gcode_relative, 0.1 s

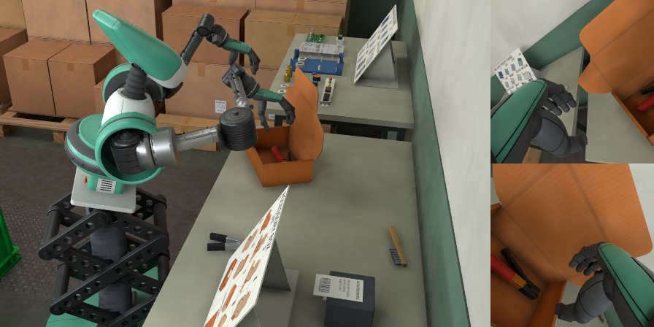R 553 73 184, 23 -31 -92, 97 16 19, 62, tips 15 8 124, 21 85 125, 4 85 125, -12 86 121, -28 87 109. L 482 318 275, 18 -1 -98, -98 -3 -18, 47, tips 15 -16 124, 21 -78 125, 4 -78 125, -12 -78 122, -28 -80 109. Base. Camera 157 -1586 993, 15 86 -49, 99 -16 2

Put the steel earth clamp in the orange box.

T1 G91 G1 X-14.1 Y-18.8 Z10.3 A1.6 B1.7 C3.6 S61.9
